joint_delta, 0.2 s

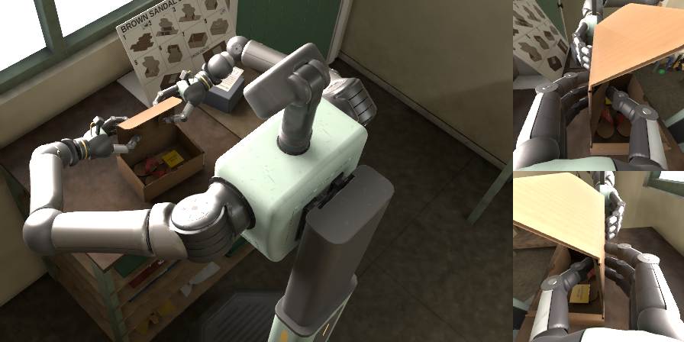R joints 36 39 -37 83 -64 27 113, 560 -75 1001, 5 96 -28, 100 -5 3, 13, tips 0 -15 143, 23 17 145, 0 16 146, -23 15 146. L joints 68 40 -90 75 -30 52 130, 572 33 1003, -14 -95 -27, -99 16 -4, 20, tips 0 19 144, 23 -19 146, 0 -18 146, -23 -18 146. Torso joints 812. Base. Camera -338 644 2348, 35 -47 -81, -73 -68 8

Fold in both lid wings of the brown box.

R500500500500500500500487t500502500i500497500m500496499r500497499 L500500500500500500500494t500496499i500503500m500503500r500503500
